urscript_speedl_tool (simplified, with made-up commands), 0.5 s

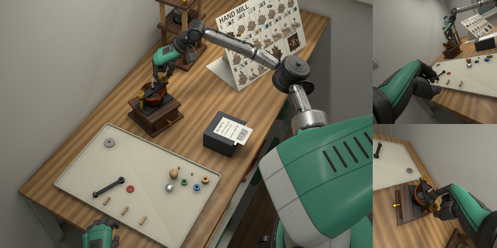R -83 988 1000, -2 100 0, -100 -2 -3, 0, tips 1 37 124, 29 59 124, 7 45 70, -10 42 62, -21 41 56. L -201 1035 453, 13 83 54, 20 51 -84, 16, tips 15 -32 124, 21 -62 125, 4 -62 125, -13 -63 122, -28 -65 109. Base. Camera 2004, -1 78 63, 100 1 0

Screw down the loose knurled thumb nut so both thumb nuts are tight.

right: speedl(in_tool([0.000, 0.000, 0.001, 0.00, 0.00, 0.00]), a=5)
right: rq_move(255)
right: set_thumb([0.014, -0.003, -0.001])
right: set_index([-0.008, 0.004, 0.000])
right: set_middle([0.000, 0.000, 0.000])
right: set_ring([0.000, 0.000, 0.000])
right: set_little([0.000, 0.000, 0.000])
left: speedl(in_tool([0.000, 0.000, 0.000, 0.00, 0.00, 0.00]), a=5)
left: rq_move(213)
left: set_thumb([0.000, 0.000, 0.000])
left: set_index([0.000, 0.000, 0.000])
left: set_middle([0.000, 0.000, 0.000])
left: set_ring([0.000, 0.000, 0.000])
left: set_little([0.000, 0.000, 0.000])
set_base([0.000, 0.000, 0.000])
